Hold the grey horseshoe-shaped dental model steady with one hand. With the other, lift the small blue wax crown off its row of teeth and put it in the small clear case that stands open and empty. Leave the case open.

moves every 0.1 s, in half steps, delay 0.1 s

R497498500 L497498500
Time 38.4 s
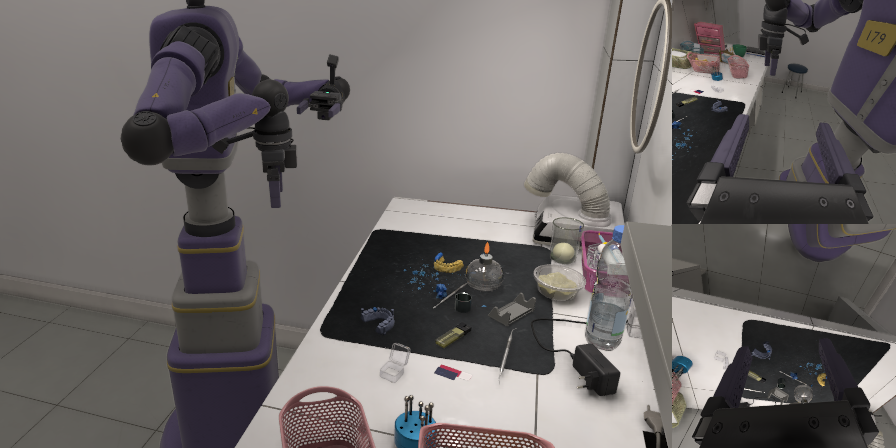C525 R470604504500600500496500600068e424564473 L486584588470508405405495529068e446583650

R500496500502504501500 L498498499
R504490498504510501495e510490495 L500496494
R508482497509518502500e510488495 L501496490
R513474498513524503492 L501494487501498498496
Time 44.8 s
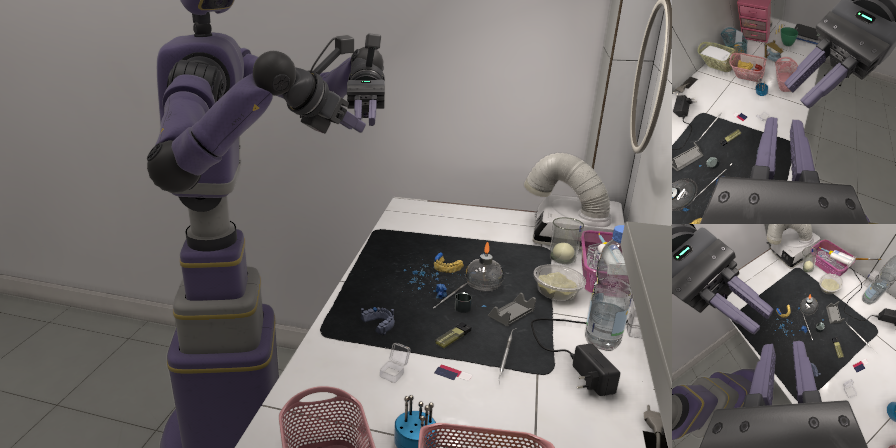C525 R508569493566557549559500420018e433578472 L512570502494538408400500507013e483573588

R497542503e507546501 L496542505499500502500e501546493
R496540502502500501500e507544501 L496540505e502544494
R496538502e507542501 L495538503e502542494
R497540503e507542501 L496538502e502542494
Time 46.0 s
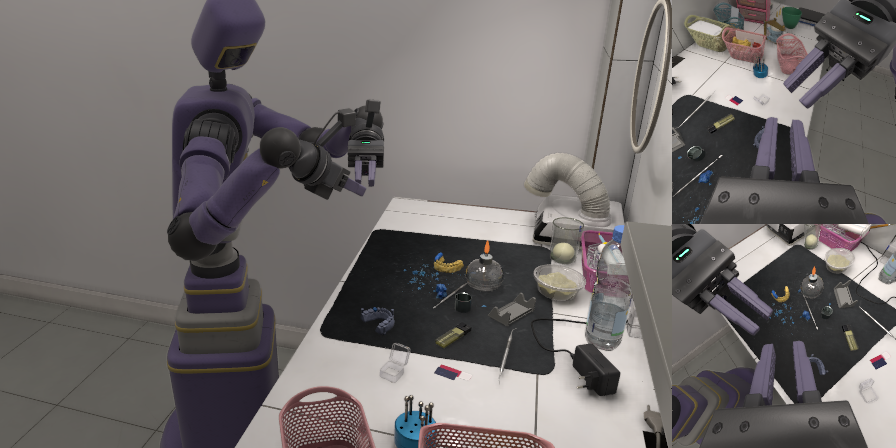C525 R508597493565558549559501420018e436607473 L512597502493537407400499507013e485603587

R496536502e506540500 L496536502e502540494
R497540503e507542501 L496540502e504542495
R499540502e507542501 L497540503e504542495
R499536502e507540501 L497538503e504542495
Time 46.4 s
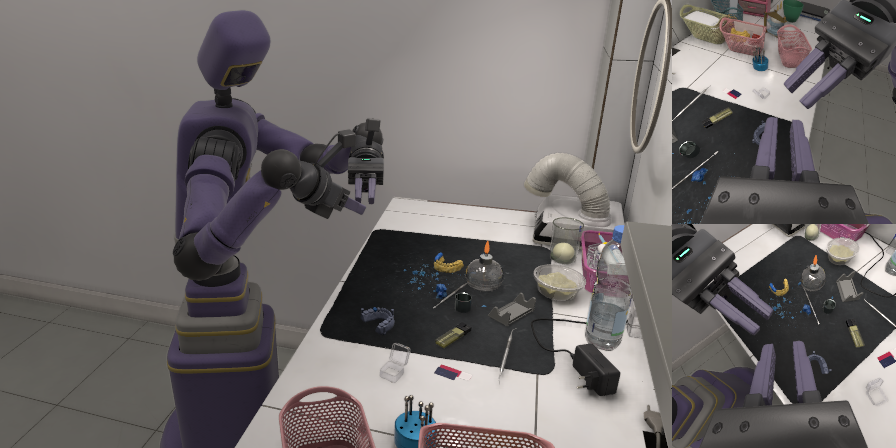C525 R508606493566558549559501420018e437617474 L512606502493537407400499507013e485613587

R497534503e507538501 L496534505e504542495
R497538503e507542501 L496538505e504542495
R497538503e507540501 L496538502e504542495
R497538503e506540500 L497538503e504542493
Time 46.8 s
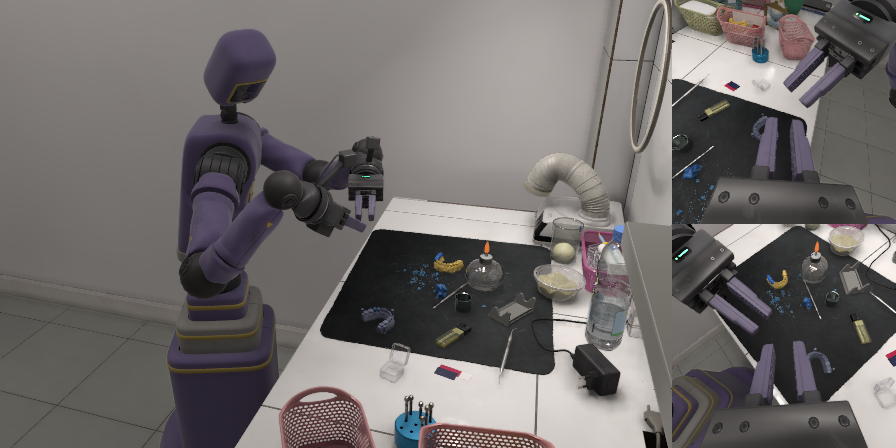C525 R508614493566558549559501420018e438626474 L512615502493537407400499507013e486623587

R496536502e507540501 L497536503e505542494
R496536502e508540499 L496536502e505542494
R499540502e507542501 L496540502e505544494
R499538502e507542501 L497538503e505544494
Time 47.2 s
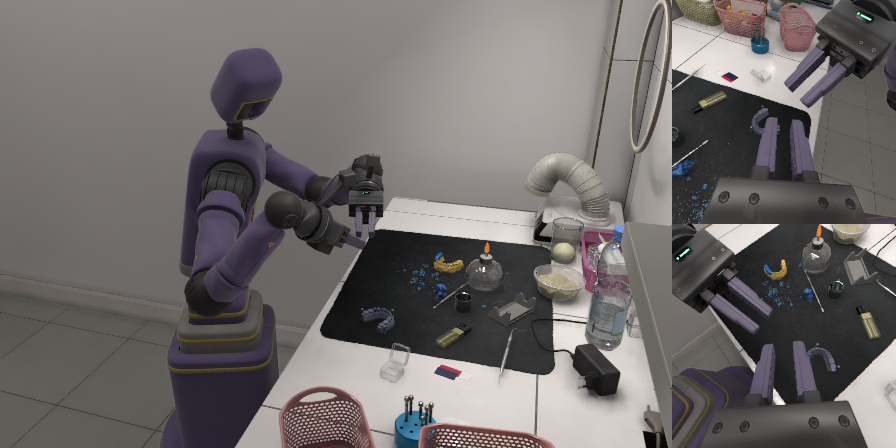C525 R508623493566558549559501420018e439636475 L512624502493537407400499507013e487633586

R497538503e507542501 L497536503e505544494
R497540503e507544501 L496540502e504546493
R497538503e507544501 L496538502e504546493
R496538502e507544501 L497538503e505546494
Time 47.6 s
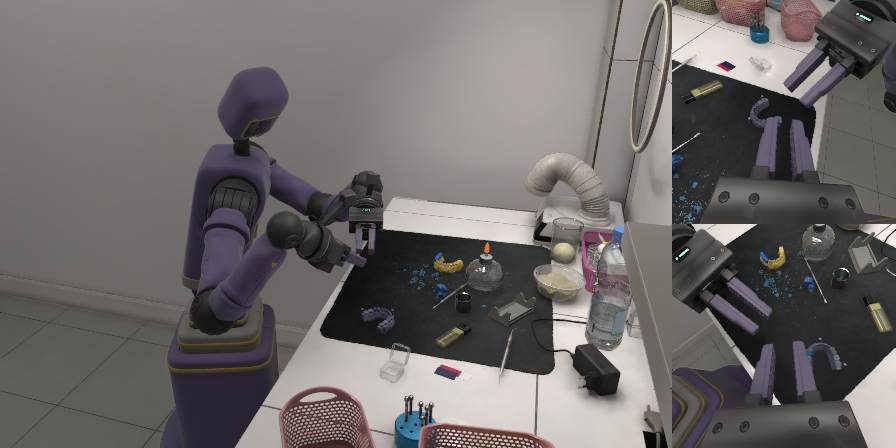C525 R508632493566558549559501420018e441646475 L512633502493537407400499507013e488644585

R496540502e509544502 L497540503e507546495
R497536503e510542501 L496538502e507544495
R497530503e510538498 L496532502e508538497
R497524500e510532498 L496524502e511532496
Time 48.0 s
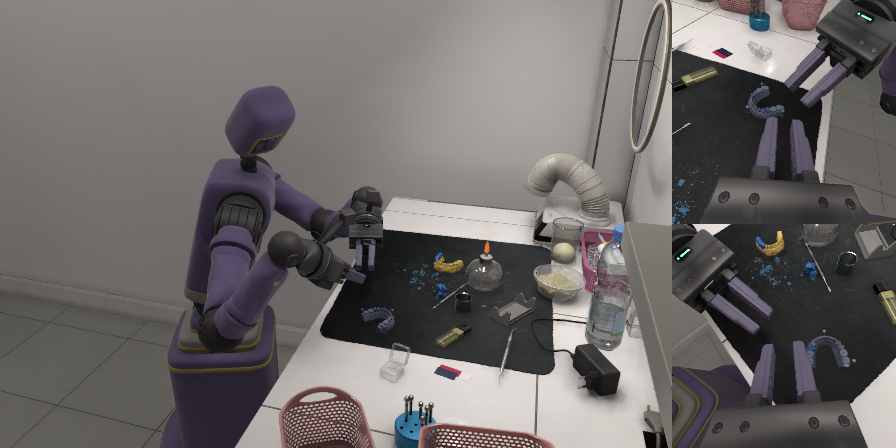C525 R508641493566558549559501420018e442656475 L512642502493537407400499507013e490655585

R497518500e507524498 L496518502e508524497
R497512503e503516500 L497512503e503514497
R497506503498500499500 Le500506497
L496500502501500498500
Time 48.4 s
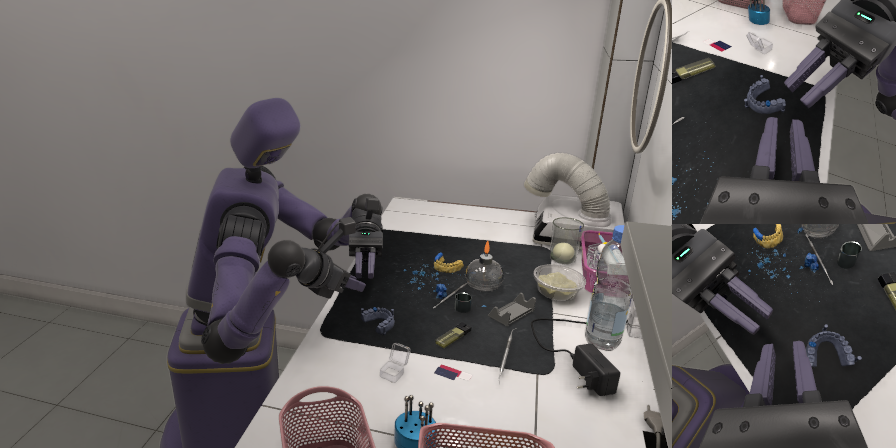C525 R508645493566557549559500419018e444662475 L512645502493537407400499507013e491661584

L496500502
hold
hold
hold
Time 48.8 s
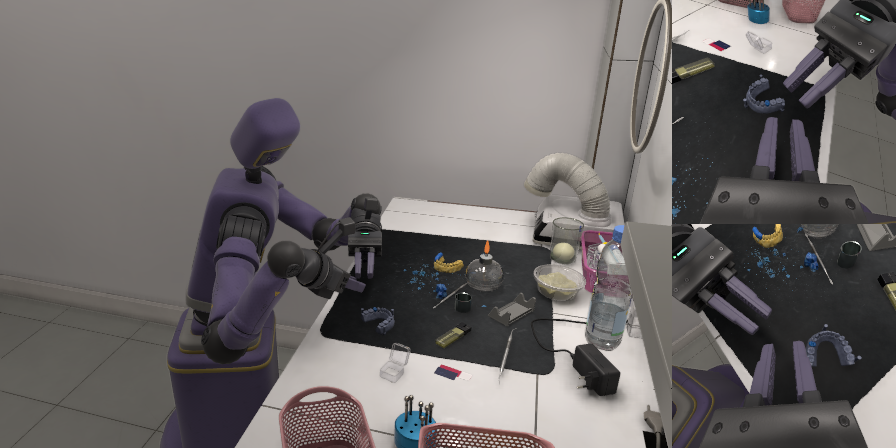C525 R508645493566557548559500420018e444663475 L511645502494538408400500507013e491661584

R501502498500504500500
R505506494499508502500
R512514489498516506500
R519520484496522507500
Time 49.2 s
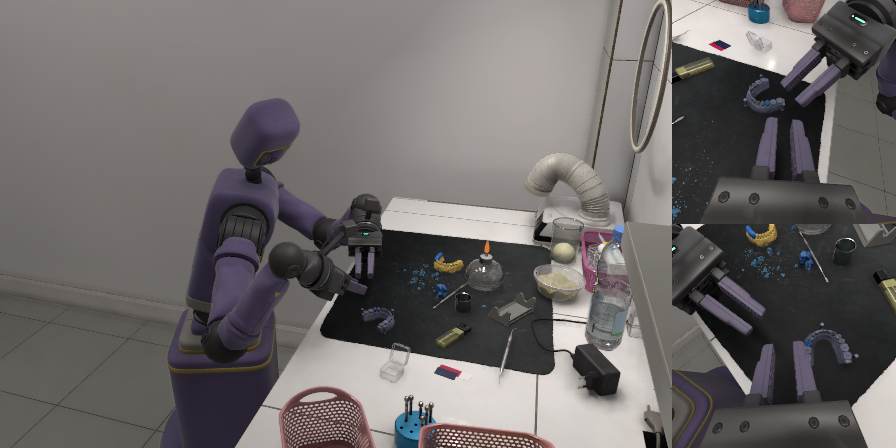C525 R510647491568559543554501416018e443663475 L511645502494538408400500507013e491661584

R520522483496524507500
R517524483496522507500
R510522488496514505500
R504520495497506503500
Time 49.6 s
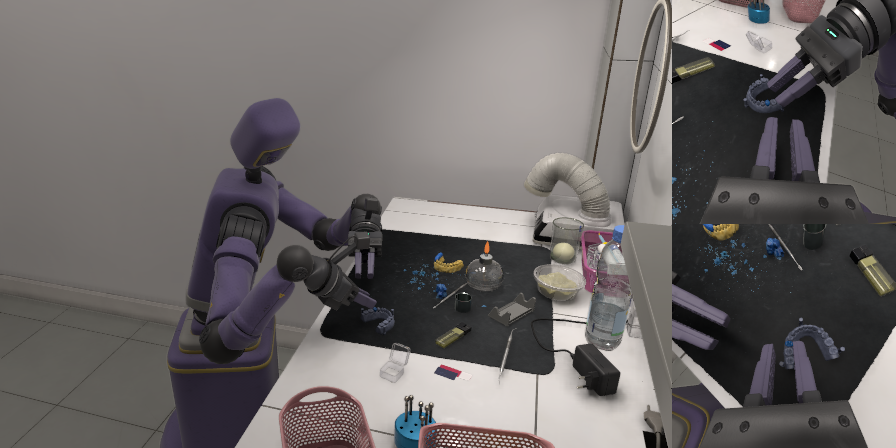C525 R514652488570564532541501409018e443663475 L511646502494538408400500507013e491661584

R499516502
R497512503
R499506502
hold
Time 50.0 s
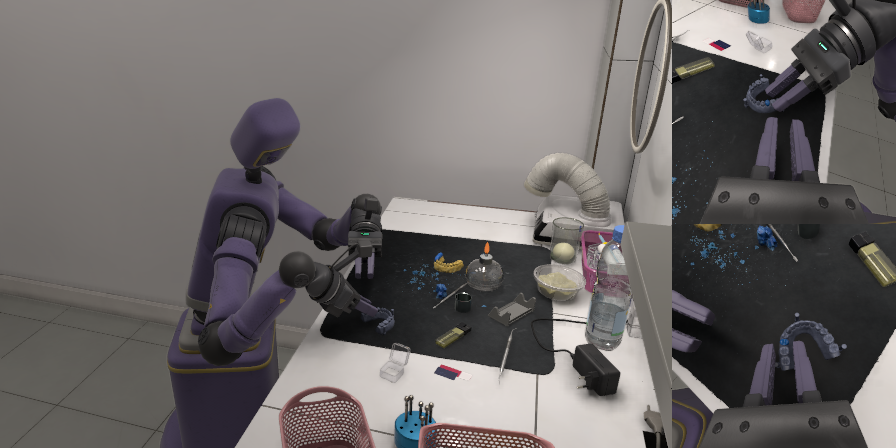C525 R514655487570564531540500408018e442664476 L511646502494538408400500507013e491661584

R496498502
R496498502
R497498503500502500482
R499498502498502499500
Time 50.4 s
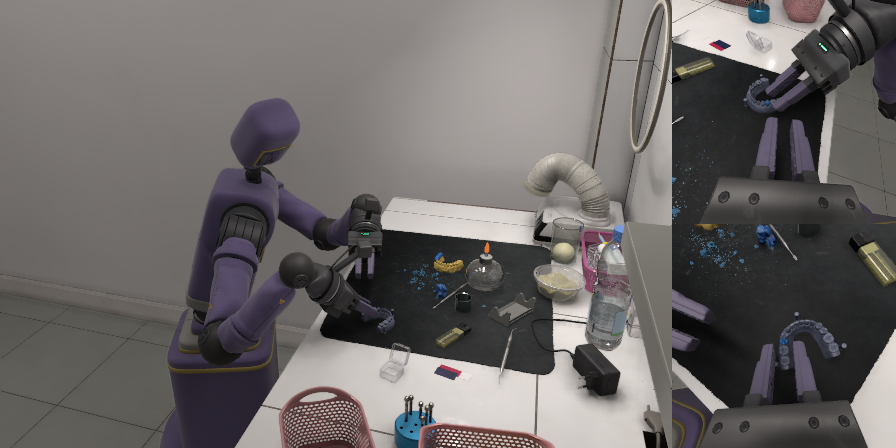C525 R514655487570564530540500408018e441665476 L511646502494538408400500507013e491661584

R497498500
hold
hold
hold
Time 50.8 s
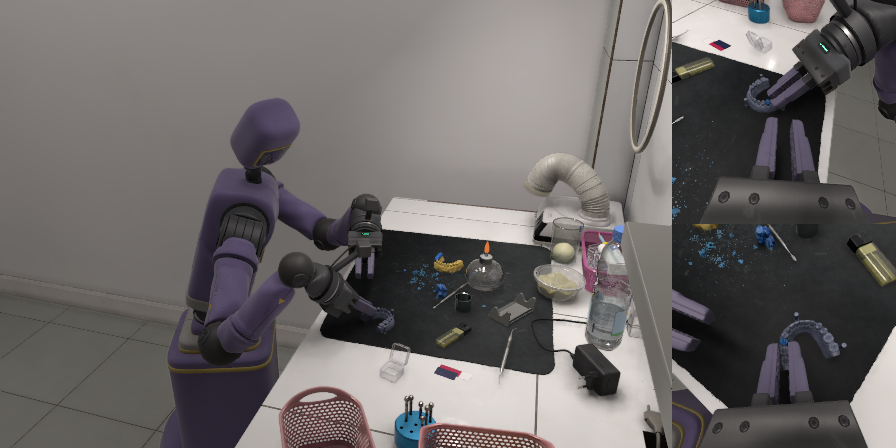C525 R514655487571564530539499408009e441665476 L511646502494538408400500507013e491661584

R497498503
R493498505501494498500
R489498509501486498500
R484498515500478500500
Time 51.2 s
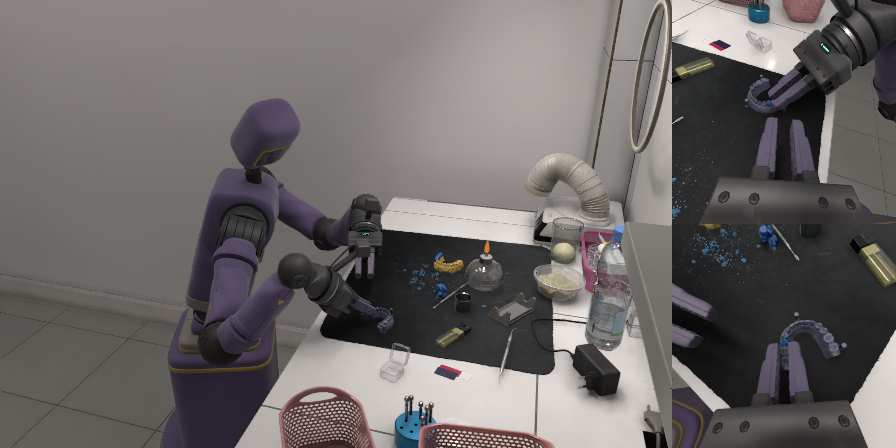C525 R513655488570564532542500409009e441665477 L511646502494538408400500507013e491661584

R479498519500470500500
R479498519500468500500
R479498519500468500500
R481498516500474500500
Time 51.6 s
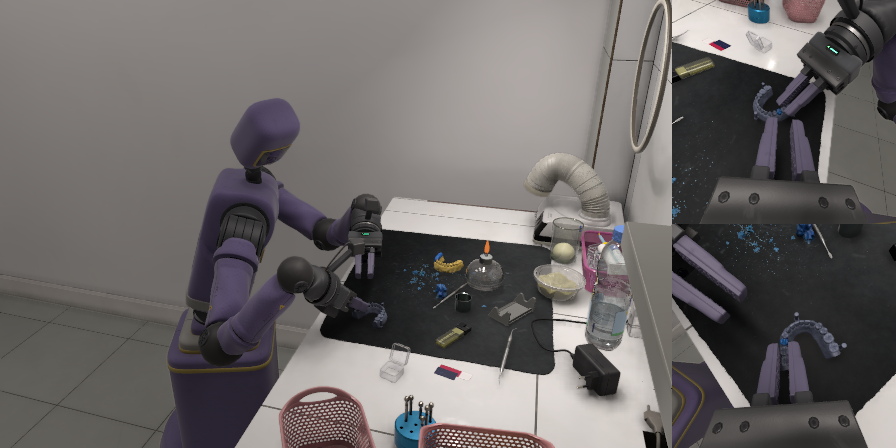C525 R509655491561564547561500421009e442665477 L511646502494538408400500507013e491661584

R488498511500484500510
R492498506500492500508
hold
hold
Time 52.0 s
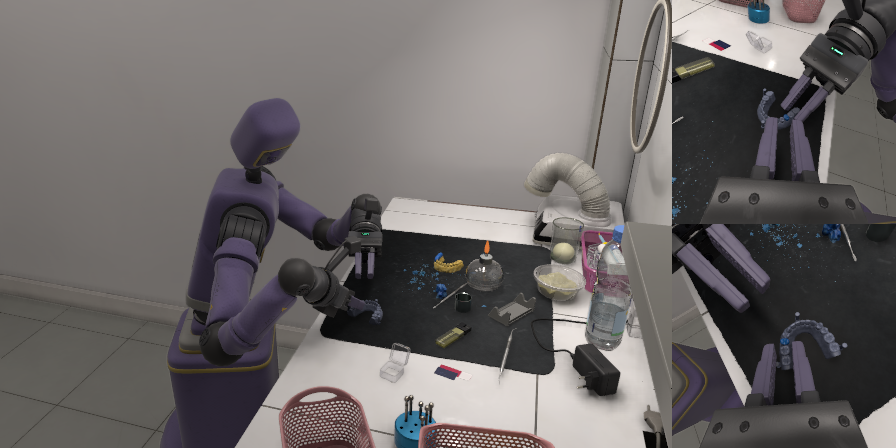C525 R507655493556564553569500428017e442665476 L511646502494538408400500507013e491661584

hold
hold
hold
hold
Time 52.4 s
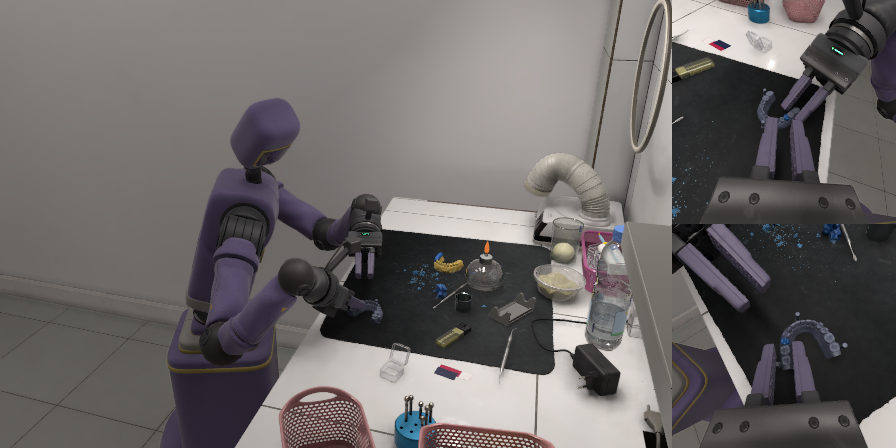C525 R507655493556564553569500428017e442665476 L511646502494538408400500507013e491661584

R500498503
hold
R499498502
hold
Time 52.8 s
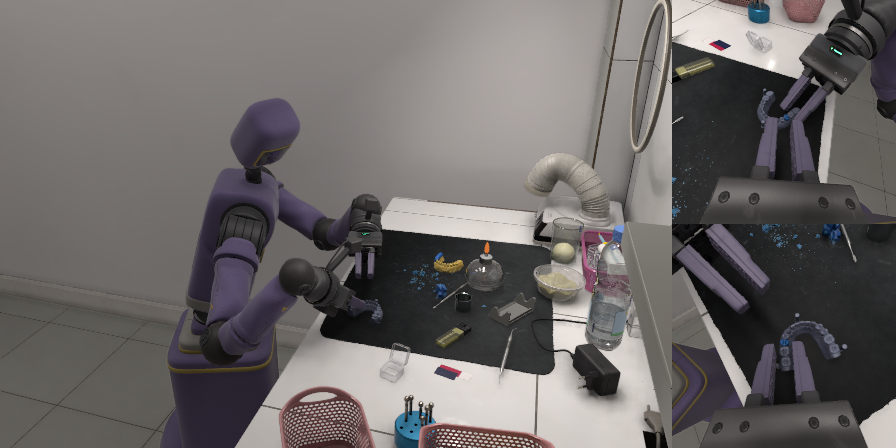C525 R507655493556564553569500428017e442665476 L511646502494538408400500507013e491661584

hold
R497494503 L505502497
R497488503 L514506491498500499500e506486500
R500480503501504498500 L522516484e510480501
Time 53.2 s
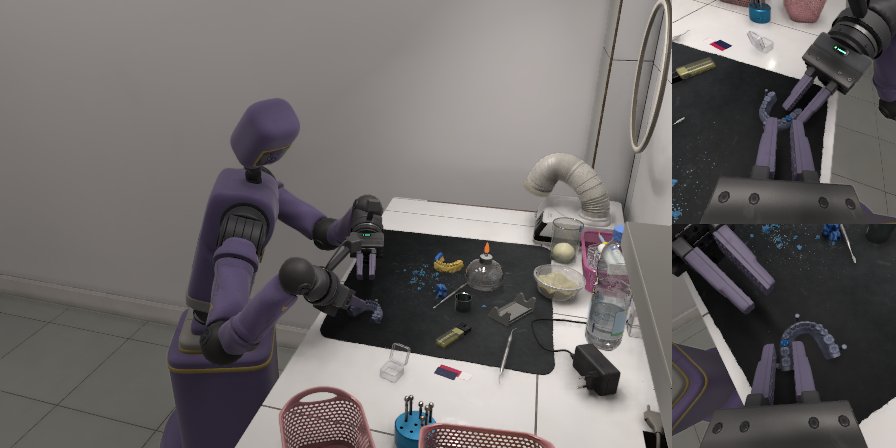C525 R507654493556564553569500428017e442664476 L513646501494538408400500507013e491661584

R503478505503508497500 L529526482e510478498
R506484508505512494500 L517530483499500502500e504486495
R508494509507514492500 L503530487e498496496
R506498508505512494500 L498524490e498500496
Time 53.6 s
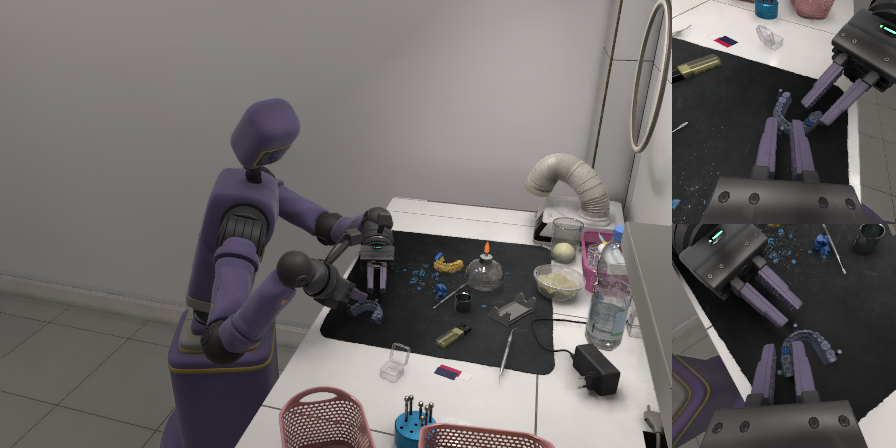C525 R509651494561560551564500423017e443664476 L517652497493537407400500507013e493657584

R503498505504508495500 L497516492e500496497
hold
R497498503
hold
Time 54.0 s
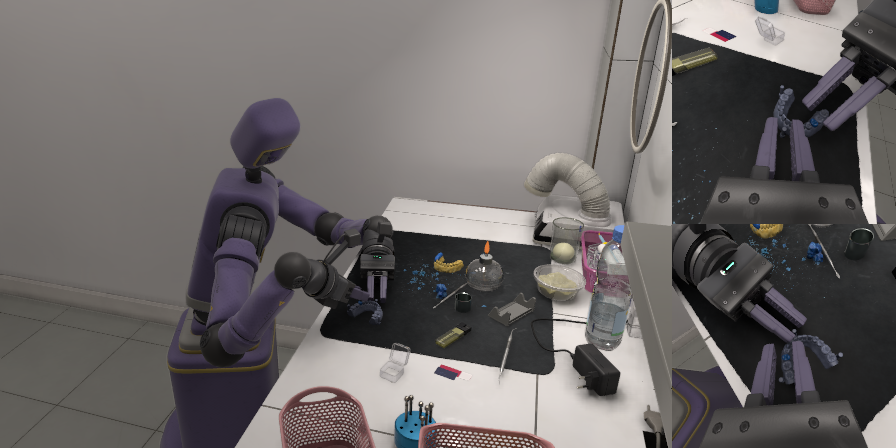C525 R510651495565557549560500420017e442666477 L517655495493537407400500507013e493657584

hold
hold
hold
L497498500
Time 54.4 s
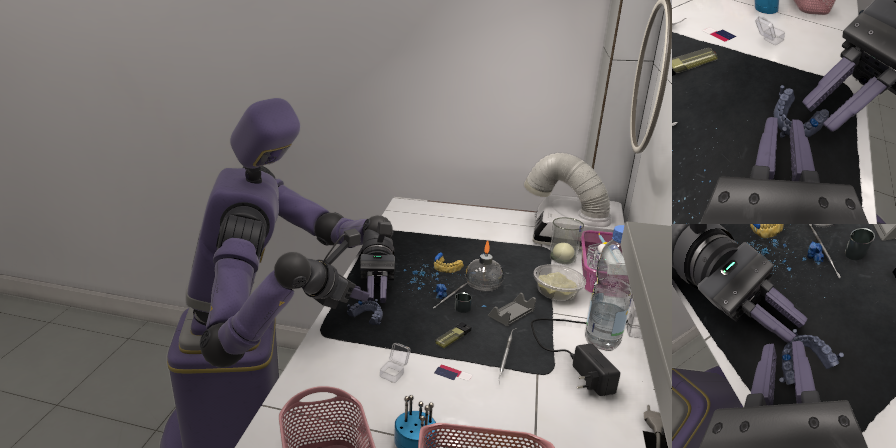C525 R510651495565558549560500420017e442666477 L517655495493537407400500507013e493657584

hold
hold
hold
R499502502500502500500 L496498502498500499487
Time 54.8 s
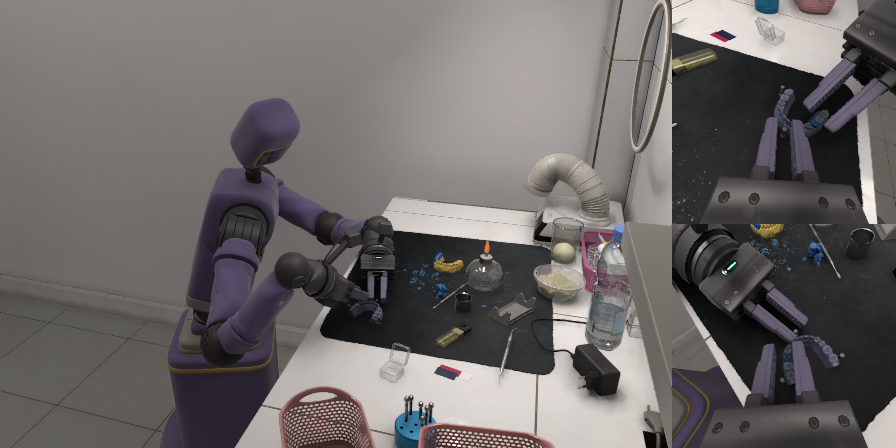C525 R510651495565558549560500420017e442666477 L517655495493537407400500507013e493657584

R499504502 L495498503e505494504
R497506500
R497508500
R497508500 L497498503
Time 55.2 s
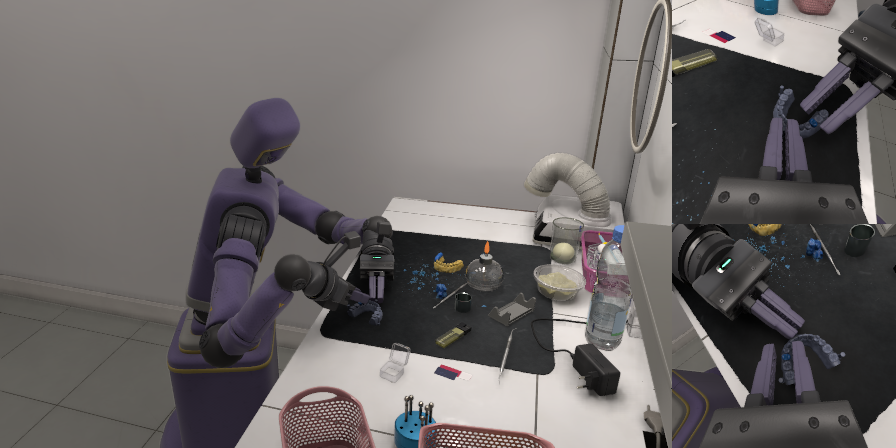C525 R510653495566558549559500419017e442667478 L517655495494537407400500507004e493656585

R499506502498502499500
R499506502 L497498503503500500500
R499506502 L497500503506500500500
L496500502506500500500e506484500
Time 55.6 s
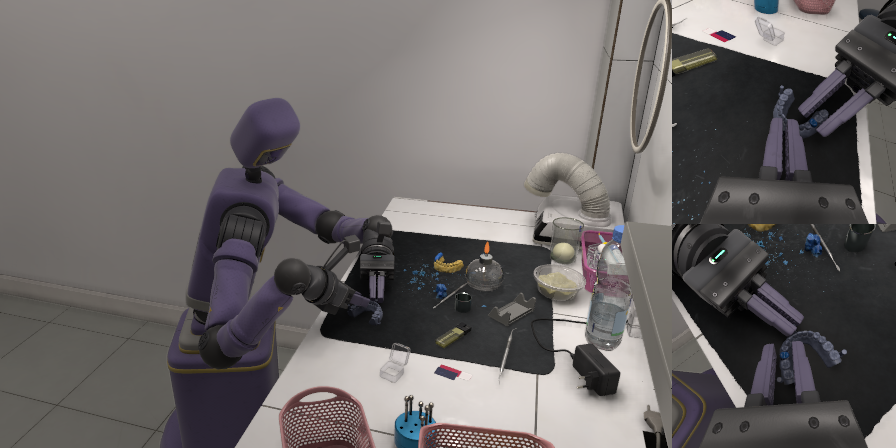C525 R510655494567557548559500419017e441668479 L517655495493538408400500507004e493656585

L496500502506500500500e507482501
R496498502
L497500503
L497500503501500498500
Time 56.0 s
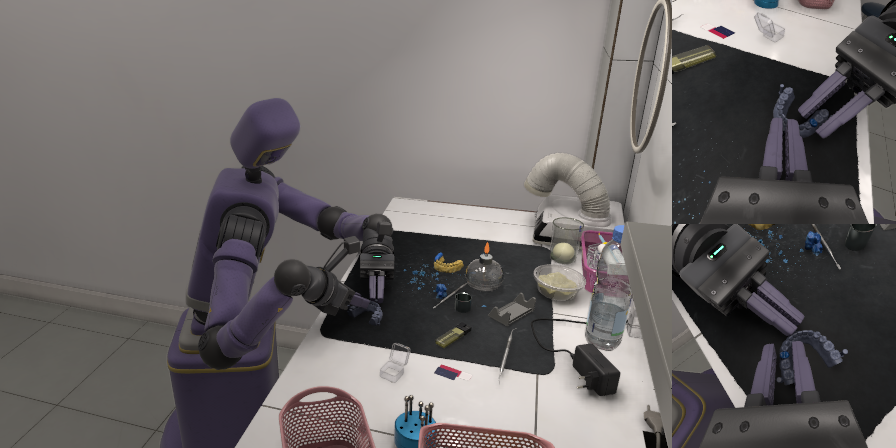C525 R510655495566557548559500419017e441669479 L517655495493540409400500507004e495654585

R499498502
R499498502500500500496
hold
hold
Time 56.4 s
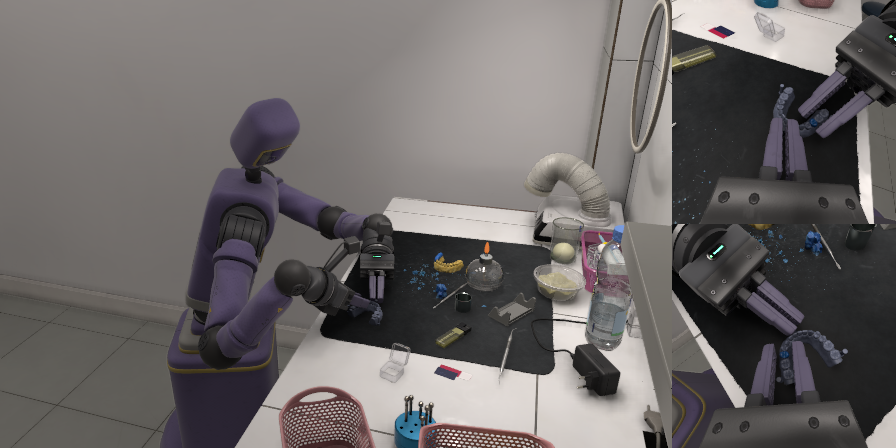C525 R510655494566557548559500419013e441669479 L517655495494541409400500507004e495653585

R499498502500500500497
hold
R499498502500500500497
hold
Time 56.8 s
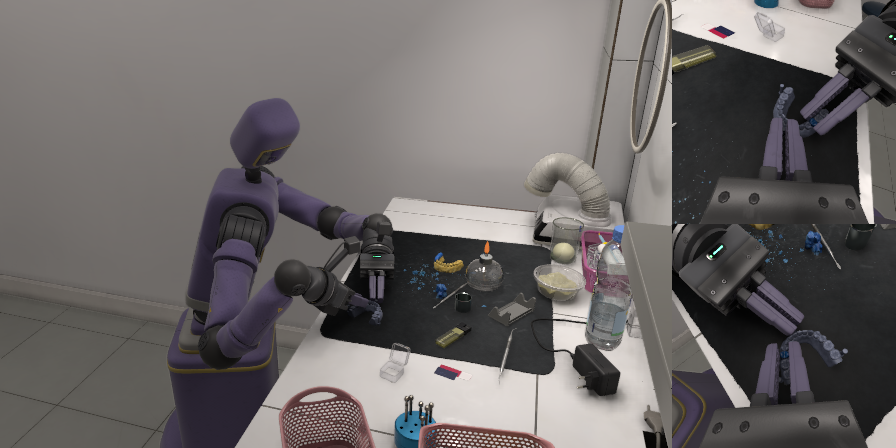C525 R510655494566558548559500419010e441668479 L517655495494541409400500507004e495653585

hold
hold
R497496503
R497492503
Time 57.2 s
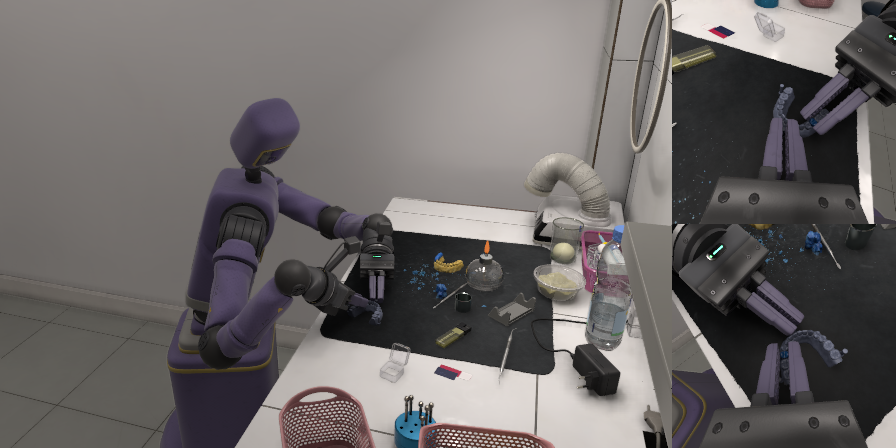C525 R510655494566558548559500419009e441668479 L517655495494541409400500507004e495653585

R499488502
R499486502
R496486502
R496486502
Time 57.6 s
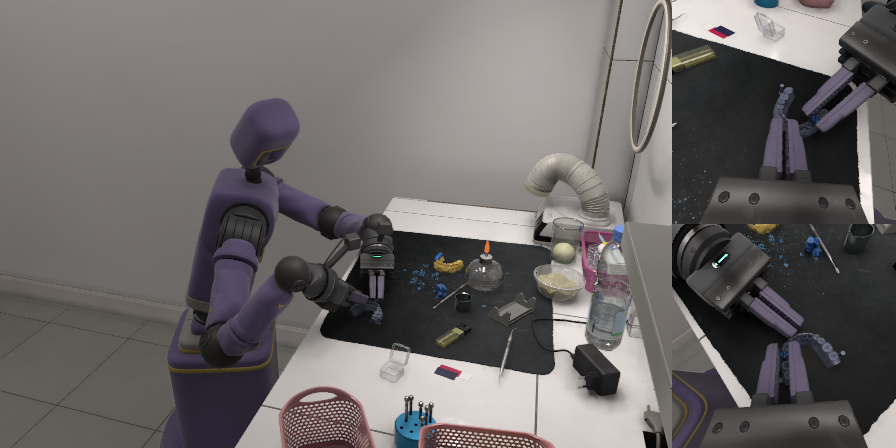C525 R510653495566558548559500419009e441667478 L517655495494541409400500507004e495653585

R499490502
hold
hold
hold
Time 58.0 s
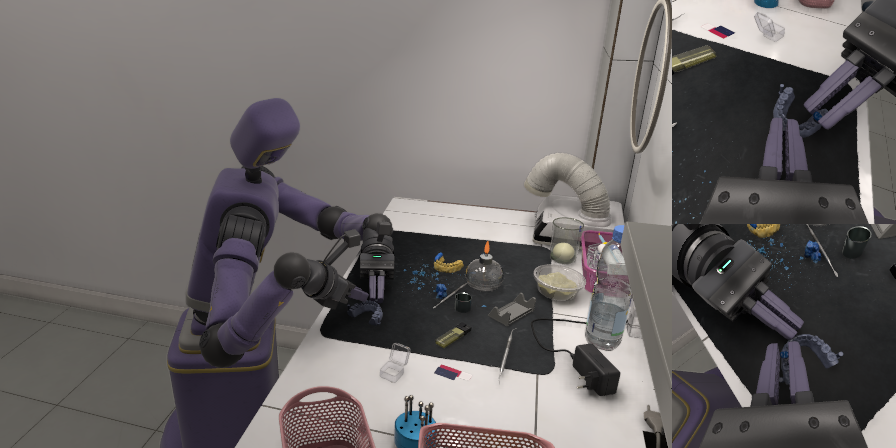C525 R510652494566558548559500419009e442666477 L517655495494541409400500507004e495653585

R497494495
R496488483500504500500
R496484465500510500500
R501482448498514499500
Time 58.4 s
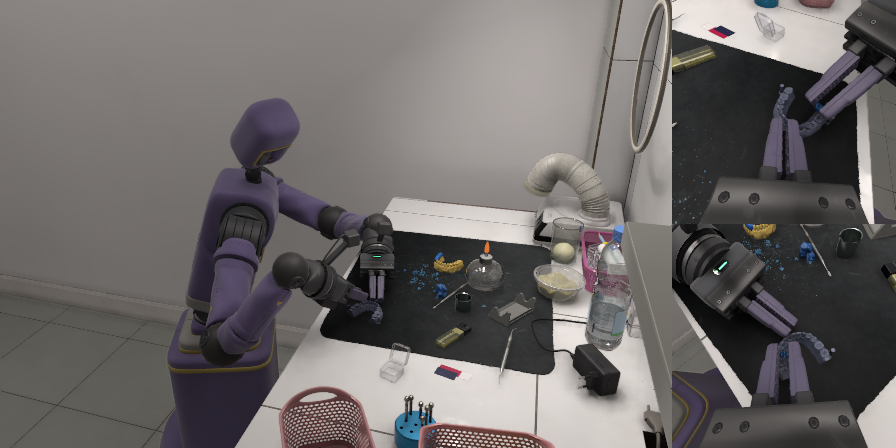C525 R510650490568558546556500417009e442665477 L517655495494541409400500507004e495653585

R510482427498518499500
R518484412500524500500
R523488406500528500500
R527490404498528499500
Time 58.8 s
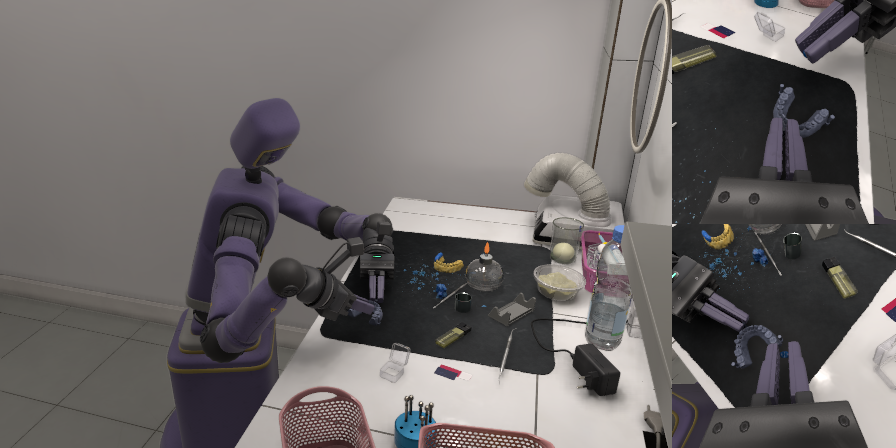C525 R514646471575557534541500409009e444660474 L517655495494541409400500507004e495653585

R527492404498528499500
R525496408500528500500
R520504422499526502500
R516512439497522500500
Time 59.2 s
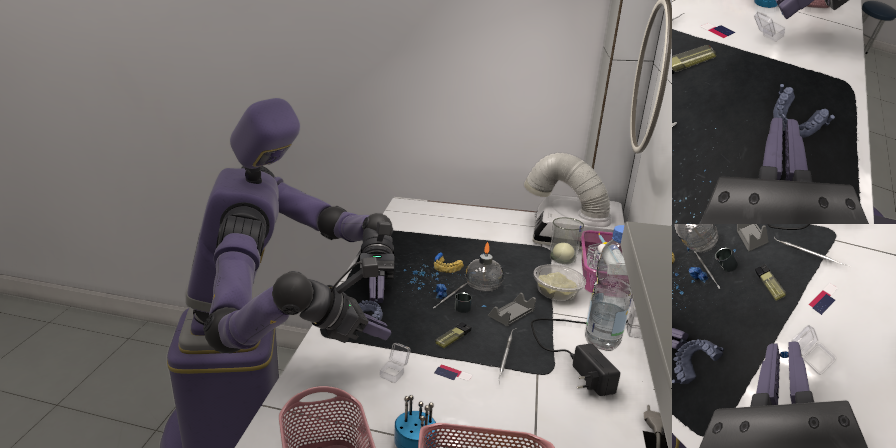C525 R519646453579557521525501403009e446654472 L517655495494541409400500507004e495654585

R510514461498514499500
R503514479498508499500
hold
R497502500
